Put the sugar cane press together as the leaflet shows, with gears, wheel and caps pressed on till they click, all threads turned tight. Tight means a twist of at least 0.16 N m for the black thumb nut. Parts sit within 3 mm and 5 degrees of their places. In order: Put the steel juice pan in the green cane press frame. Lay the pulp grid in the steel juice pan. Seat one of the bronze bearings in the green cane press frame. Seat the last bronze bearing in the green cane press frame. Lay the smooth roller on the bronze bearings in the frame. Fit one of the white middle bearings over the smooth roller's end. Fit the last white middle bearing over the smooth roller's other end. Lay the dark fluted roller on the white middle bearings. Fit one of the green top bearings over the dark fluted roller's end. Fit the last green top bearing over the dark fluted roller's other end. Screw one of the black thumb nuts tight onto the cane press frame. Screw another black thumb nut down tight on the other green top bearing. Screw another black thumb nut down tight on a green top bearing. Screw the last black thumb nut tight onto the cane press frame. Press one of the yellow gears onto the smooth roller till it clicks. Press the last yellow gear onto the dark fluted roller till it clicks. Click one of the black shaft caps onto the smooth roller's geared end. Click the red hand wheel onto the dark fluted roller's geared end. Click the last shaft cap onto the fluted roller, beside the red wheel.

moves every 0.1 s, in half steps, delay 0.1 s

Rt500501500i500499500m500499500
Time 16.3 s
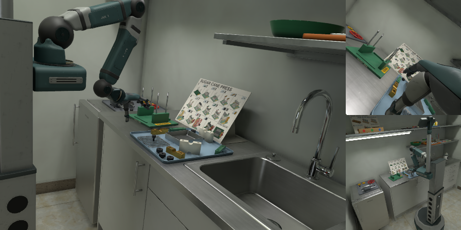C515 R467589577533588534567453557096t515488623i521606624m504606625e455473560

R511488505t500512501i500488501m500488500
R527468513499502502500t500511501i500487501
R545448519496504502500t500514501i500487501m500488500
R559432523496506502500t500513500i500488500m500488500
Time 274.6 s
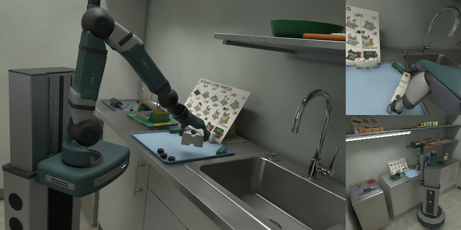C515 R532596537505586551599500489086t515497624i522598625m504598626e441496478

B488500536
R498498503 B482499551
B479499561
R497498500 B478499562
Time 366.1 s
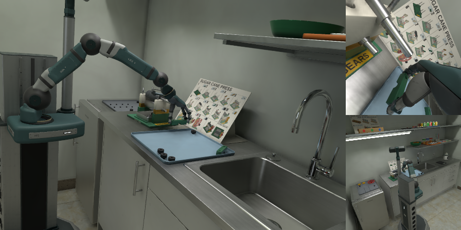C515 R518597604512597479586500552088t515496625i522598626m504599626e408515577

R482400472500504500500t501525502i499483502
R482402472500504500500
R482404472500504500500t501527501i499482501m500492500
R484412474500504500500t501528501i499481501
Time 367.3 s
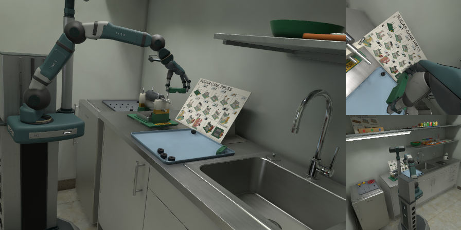C515 R511557593511597479589500547087t515497625i521598625m504599626e394505572

Rt502537499i499474501
Rt502539499i499473501m500487500
hold
Rt502540499i499472501
Rt502541498i499471501m500486500 B495500499
Rt502543498i499470501 B481500499
B466500500
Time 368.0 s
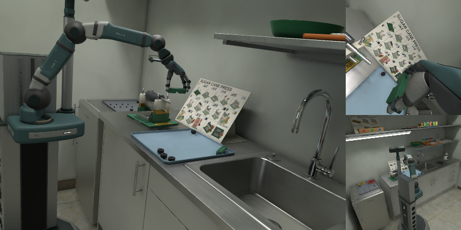C515 R511558593511597479589500547086t515497625i521598625m504598626e394505572

R493494507t502544498i499469501m500485500 B457500500
B458500499
B469500499
B486500499
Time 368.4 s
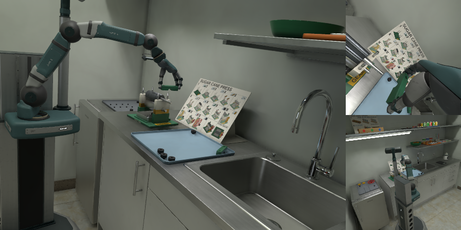C515 R500557607511597479588500547086t515497625i521598625m504599626e384505585

hold
hold
hold
hold
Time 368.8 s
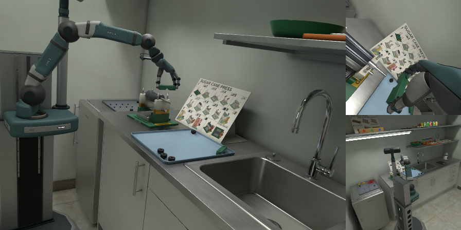C515 R499558608511597479589500546086t515497625i521598625m504599626e381505588

hold
hold
B498500495
B492500482
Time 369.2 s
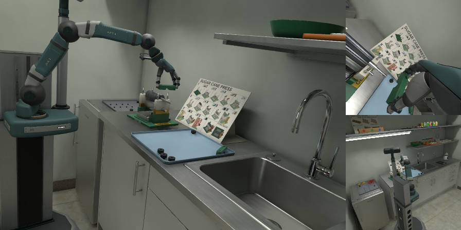C515 R499557609511597479589500546086t515497625i521598625m504599626e381505588

B486500467
R498496500 B484501462
B488500471
hold
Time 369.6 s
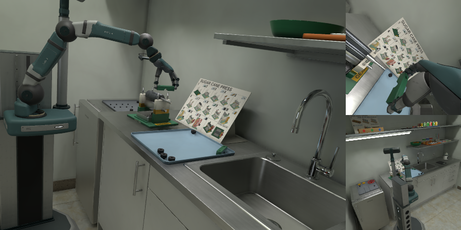C515 R496557600510597478592500540086t515497625i521598625m504599626e378506588

R500500500
hold
hold
R500502526500494500500 B500500500
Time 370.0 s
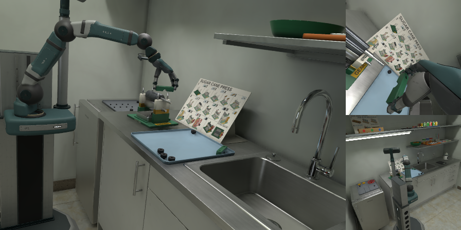C515 R496557597509597478593500537086t515497625i521598625m504599626e377505588

R502508554498488498500
R501512578498482498500
R499514590498480498500
R495514594498480498500
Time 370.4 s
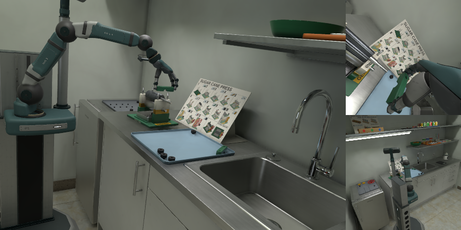C515 R496559607511597477590500545086t515497625i521598625m504599626e378506590

R493514590498480498500
R493510578498482498500
R493508566498486498500
R492506552500490498500
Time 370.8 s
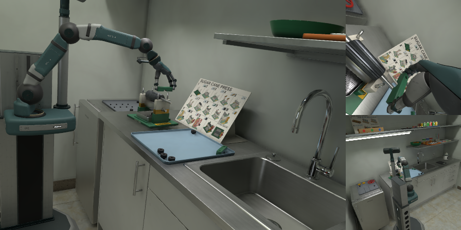C515 R496562625516596477582500557086t515497625i521598625m504599626e380508595

R492504538500492498500
R494500520
hold
hold
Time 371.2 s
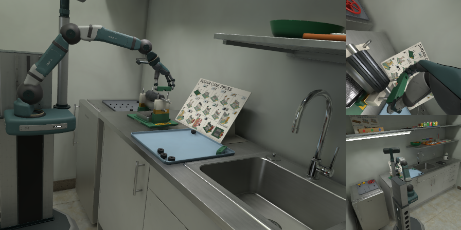C515 R495564633518596478579499562086t515497625i521598625m504599626e380508598

hold
hold
R500500500
R500506500t502543498i499468501m499484500
R500510500
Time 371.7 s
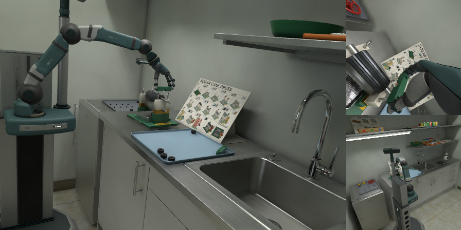C515 R495564633518596478579499562086t515497625i521598625m504599626e380508598

R500510500
R500510500
R498510500
R498510500
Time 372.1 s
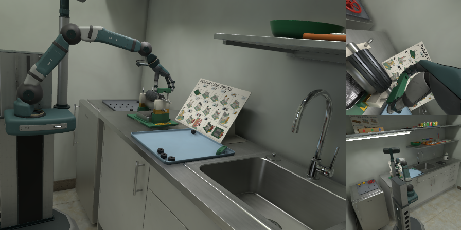C515 R495567633518596478579499562086t515497625i521598626m504598626e380508598

R498508500
R498508500
R500510500
R500510500
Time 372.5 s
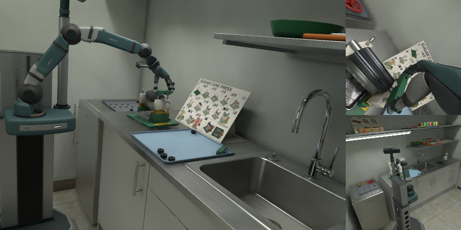C515 R495569633518596478579499562086t515497625i521598626m504598626e380508598

R498510500
R498508500
R498508500
R500512500
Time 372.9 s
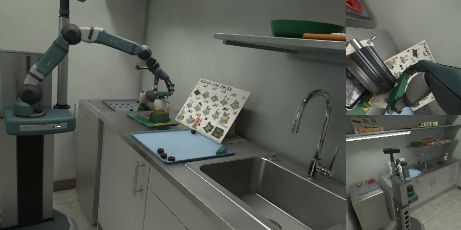C515 R495571633518596478579499562086t514497625i521598626m503598626e381508598

R500508500
R498500500500500500500
hold
hold
hold
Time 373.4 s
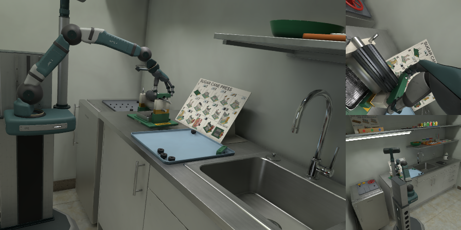C515 R495573633518596478579500562086t515497625i521598626m503598626e381509598

R500506500
R500512498
R500514498
R500510498
hold
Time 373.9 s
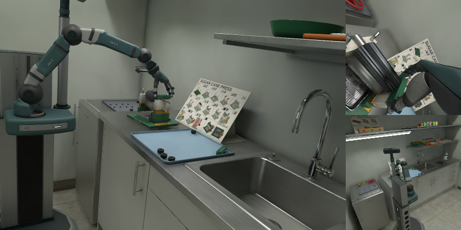C515 R495575633518596478579500562086t515497625i521598626m503598626e382509598

hold
hold
Rt501542498
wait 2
R500500500t500522502i500484502m500492501
Rt501500500i500500501m500500501
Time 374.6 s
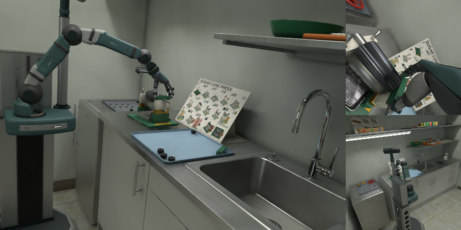C515 R495576633518596478579499562086t515497625i521598626m503598626e382509598

Rt500498500i500502500m500502500
Rt500497500i500503500m500504500
Rt500495499i500504499m500507499
Rt500495498i500505498
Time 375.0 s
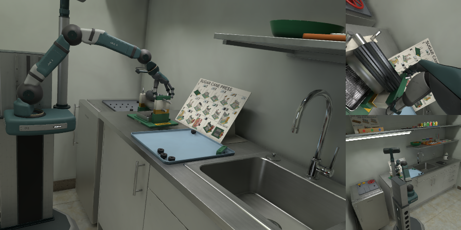C515 R495576633518596478579499562095t515492624i521603625m504601626e382509598

hold
Rt500498499i500503499
hold
hold
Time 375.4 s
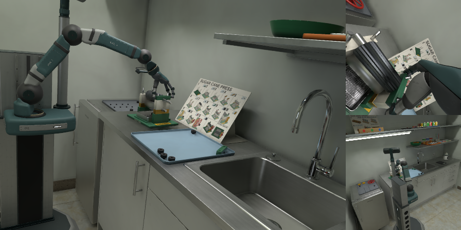C515 R495576633518596478579499562096t515488623i521605624m503606625e382509598

Ri500501500
Ri500499500
hold
Ri500499500
Rm501500500
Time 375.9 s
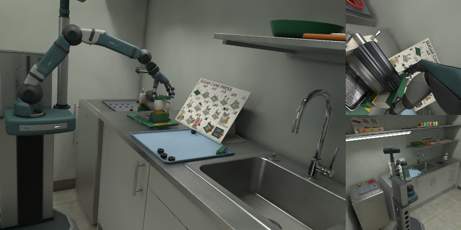C515 R495576633518596478579500562096t515488623i521606624m503606625e382509598

hold
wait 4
R498484502
R494456508
R500442504506506500500
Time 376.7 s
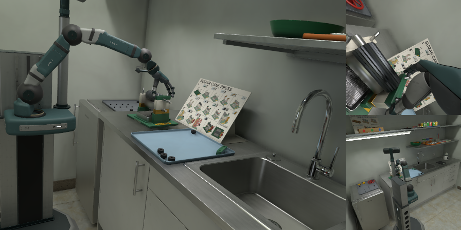C515 R495574634518596478579500562096t515488623i521606624m504606625e382509598

R520450490514518500500
R538466476518526500500
R544480470520530500500
R544486468522530500500
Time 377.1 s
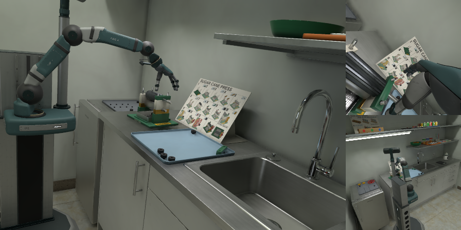C515 R500564631515598485587494550096t515488623i521606624m504606625e383509598

R544488464522530500500
R544492464522530498500
R544494462522530498500
R542502460522530498500
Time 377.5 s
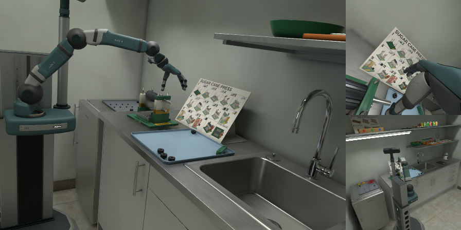C515 R509562625514599498595487527096t515488623i521606624m504606625e388513596

R544510458522530498500
R544522460522528496500
R544534458522528496500
R542544456522528496500
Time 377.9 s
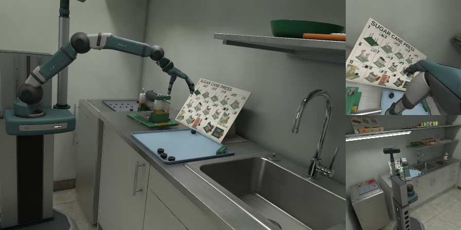C515 R518565617516598511599483503096t515488623i521606624m504606625e394517594

R544556454524528496500
R544564456524528496500
R544572454524528496500
R542574452524528496500
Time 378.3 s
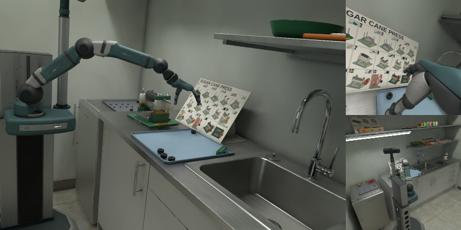C515 R528578608522595524596483479096t515488623i521606624m504606625e400522591

R540572450524528496500
R538568454522524494500
R532560460518520494500
R524546466516516496500
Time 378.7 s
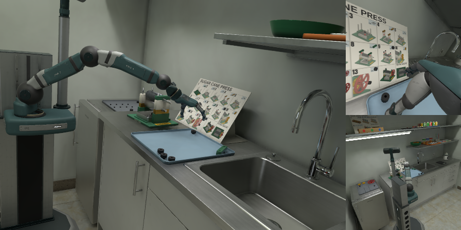C515 R537593599530589534590485459096t515488623i521606624m504606625e407531587

R518534474512512498500
R512522482508508498500
hold
hold
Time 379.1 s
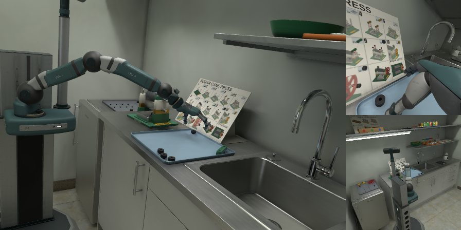C515 R541599595535586538586487450096t515488623i521606624m504606625e411536586

hold
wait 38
Rm500499500
Ri498500500m499485500
Ri496500500m500459488
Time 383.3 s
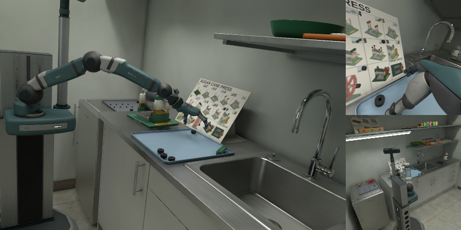C515 R540599595535586538586487450096t515488623i521606624m504605625e411536585

Ri495500500m501445465
Ri496500500m502455452
Rm502478462
hold
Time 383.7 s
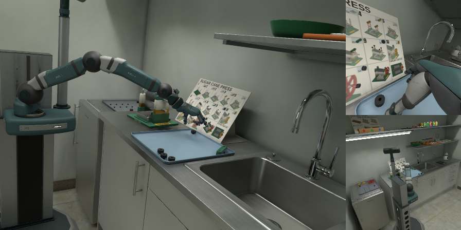C515 R540599595535586538586487450073t515488623i516606624m505546586e411536585

Rm500499494
hold
Rm500500499
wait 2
B502500499
B512500497
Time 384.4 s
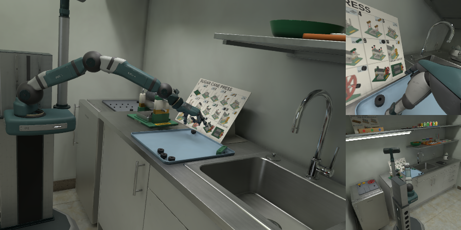C515 R540599595535586538586487450072t515488623i516606624m506544574e411536585

R500500498500500500500 B526500494
B541500491
B551499488
B557499487
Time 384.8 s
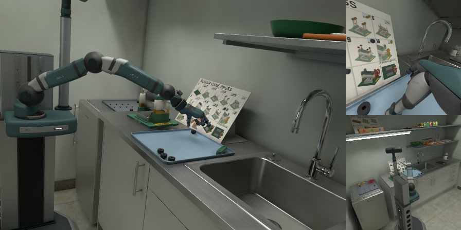C515 R546599583536586537585487449072t515488623i516606624m506544574e416536576

B559499488
B556500489
B548500489
B536500491
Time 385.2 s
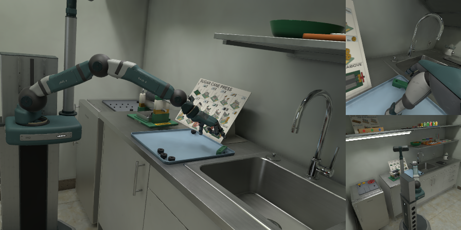C515 R558599554537586536583487446072t515488623i516606624m506544574e428536552

B522500494
hold
hold
hold
